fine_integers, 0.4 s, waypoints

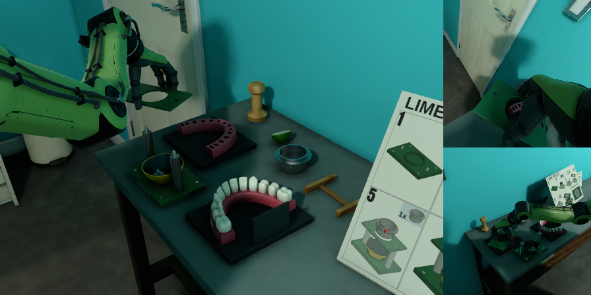R 631 -500 139, 0 -1 -100, 61 -79 1, 84, tips 15 -2 124, 21 97 125, 4 97 125, -12 98 122. Base. Camera -390 -316 589, 81 -28 -51, -36 -93 -7
63135,-50046,13865,29645,10049,-60,8422,1492,-225,12430,2113,9675,12510,387,9719,12546,-1246,9825,12187,0,0,0

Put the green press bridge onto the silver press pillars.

53156,-48146,13675,30789,5745,-154,6966,1559,2284,12504,2029,8236,12720,398,9102,12557,-1248,9449,12235,-1,0,2
